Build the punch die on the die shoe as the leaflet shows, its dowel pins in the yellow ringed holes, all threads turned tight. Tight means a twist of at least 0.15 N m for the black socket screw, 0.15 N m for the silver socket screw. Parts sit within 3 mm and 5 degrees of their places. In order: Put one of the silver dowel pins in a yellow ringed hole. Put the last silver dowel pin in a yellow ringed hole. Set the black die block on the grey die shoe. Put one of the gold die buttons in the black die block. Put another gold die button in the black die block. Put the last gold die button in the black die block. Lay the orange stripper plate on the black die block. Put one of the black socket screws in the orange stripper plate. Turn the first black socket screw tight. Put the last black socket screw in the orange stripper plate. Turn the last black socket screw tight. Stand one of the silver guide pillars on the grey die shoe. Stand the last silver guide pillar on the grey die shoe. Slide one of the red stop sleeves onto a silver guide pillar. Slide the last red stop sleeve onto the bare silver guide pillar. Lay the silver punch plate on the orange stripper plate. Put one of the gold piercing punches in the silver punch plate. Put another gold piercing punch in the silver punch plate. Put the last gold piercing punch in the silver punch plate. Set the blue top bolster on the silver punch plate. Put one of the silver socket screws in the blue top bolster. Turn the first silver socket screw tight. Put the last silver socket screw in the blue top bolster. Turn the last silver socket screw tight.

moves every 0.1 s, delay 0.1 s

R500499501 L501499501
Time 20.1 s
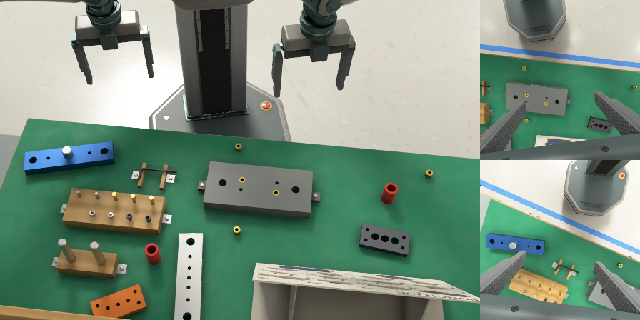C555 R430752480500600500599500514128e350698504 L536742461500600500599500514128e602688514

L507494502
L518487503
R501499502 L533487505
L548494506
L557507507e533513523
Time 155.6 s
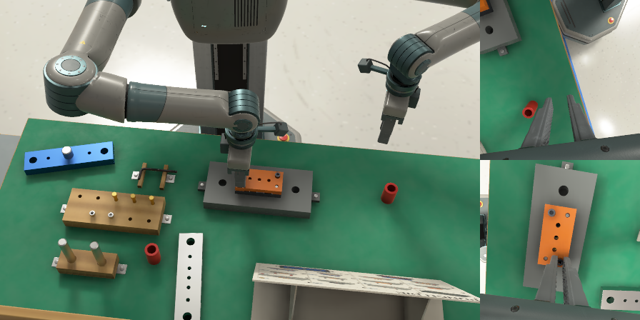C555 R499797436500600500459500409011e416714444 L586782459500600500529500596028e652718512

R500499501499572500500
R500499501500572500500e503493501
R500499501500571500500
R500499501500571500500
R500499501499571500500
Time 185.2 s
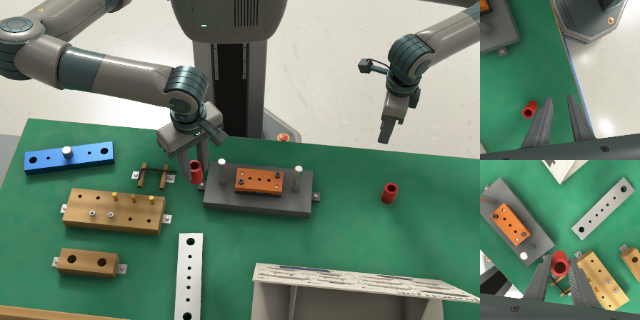C555 R478766429500600499424500435031e396698453 L586782459500600500529500596028e652718512

R536509546501479499500
R525518533501484499500
R514522519501490499500
R504517508500495499500
hold
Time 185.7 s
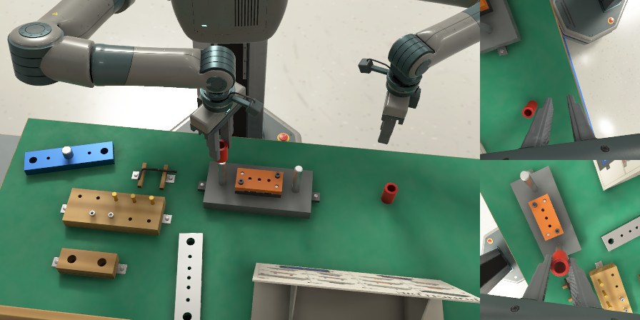C555 R488773441500600500439500421031e403701450 L586782459500600500529500596028e652718511

hold
R499499501500500500500
hold
hold
R499500501
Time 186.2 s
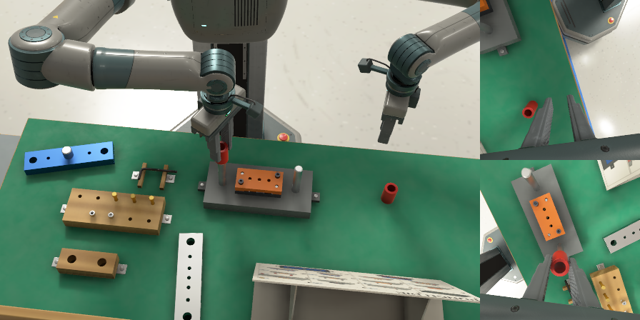C555 R488773441501600500440501420031e403702449 L586782459500600500529500596028e652718512

R500503501
R500505501
R500506501
R499506501
R499506501
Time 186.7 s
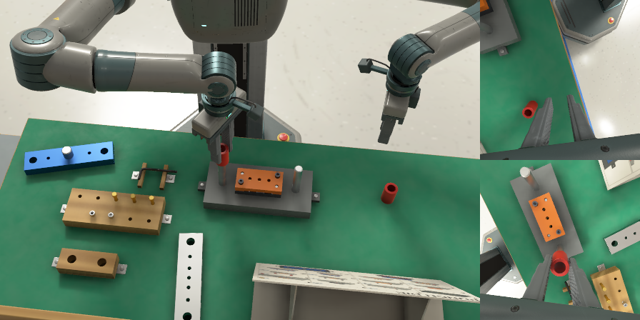C555 R488776441500600500440500420031e403703449 L586782459500600500529500596028e652718512

R499504501
R499502501
hold
hold
hold
R499509501
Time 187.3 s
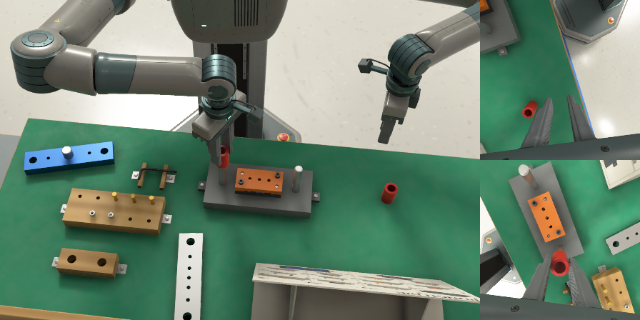C555 R488777441500600500440501420031e403704449 L586782459500600500529500596028e652718512

R499519501
R499527501
R499529501
R499529501e502516496
R499529502
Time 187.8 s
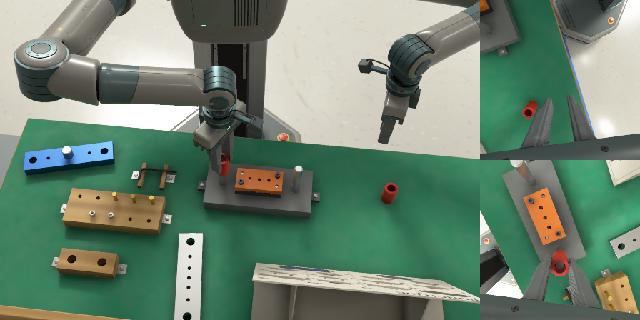C555 R488788441500600500440501420031e404710447 L586782459500600500529500596028e652718512

R499529501
R499528501
R499523501
R499517501
hold
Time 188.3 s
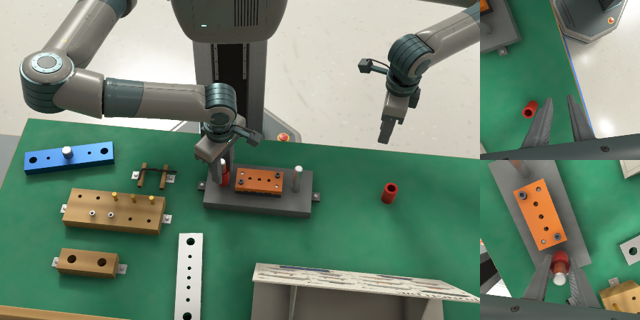C555 R488798441500600500440500420031e404716446 L586782459500600500529500596028e652718512

hold
hold
hold
R499500501500500500510 L501493490500499500523
R499498501 L503489477500498500500
R499489501 L506492462500497500500
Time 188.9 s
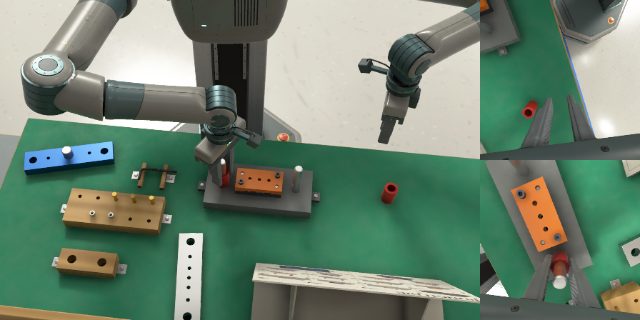C555 R488799441500600500440500420041e405717446 L586781458500600500529500596048e651717510

R499477501 L508501453500496500500
R499464501 L509513449500495500500e487498472
R499456501 L508522452
R499451500 L506527464499496499500
R498450497500502500500 L504528477
